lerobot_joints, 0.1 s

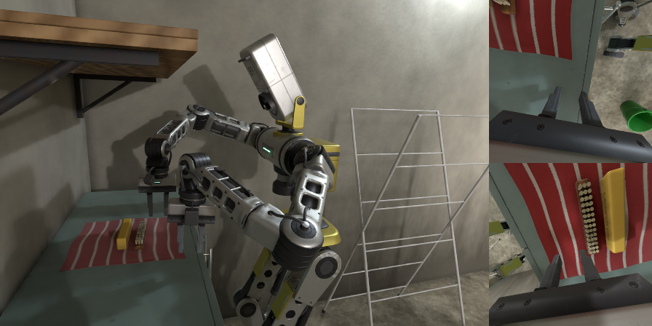R joints 109 4 -115 76 -66 73 -25, 474 19 62, 1 0 -100, 100 -1 1, 35. L joints 54 56 -44 119 76 -111 136, 391 263 65, 6 2 -100, -99 11 -6, 34. Torso joints 405. Base. Camera 435 929 442, -25 -94 -23, -97 25 4
{"right_j1.pos": 108.6, "right_j2.pos": 3.7, "right_j3.pos": -114.9, "right_j4.pos": 75.8, "right_j5.pos": -65.7, "right_j6.pos": 73.0, "right_j7.pos": -24.9, "right_grip.pos": 32, "left_j1.pos": 54.3, "left_j2.pos": 56.2, "left_j3.pos": -43.7, "left_j4.pos": 119.1, "left_j5.pos": 76.5, "left_j6.pos": -110.9, "left_j7.pos": 135.6, "left_grip.pos": 31, "t1.pos": 405.4, "forward.pos": 0.0, "left.pos": 0.0, "turn_left.pos": 0.0}

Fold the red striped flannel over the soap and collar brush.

{"right_j1.pos": 112.1, "right_j2.pos": 11.6, "right_j3.pos": -117.6, "right_j4.pos": 91.7, "right_j5.pos": -67.5, "right_j6.pos": 68.2, "right_j7.pos": -18.9, "right_grip.pos": 32, "left_j1.pos": 62.8, "left_j2.pos": 49.4, "left_j3.pos": -55.8, "left_j4.pos": 115.5, "left_j5.pos": 77.9, "left_j6.pos": -108.3, "left_j7.pos": 145.4, "left_grip.pos": 31, "t1.pos": 405.6, "forward.pos": 0.0, "left.pos": 0.0, "turn_left.pos": 0.0}
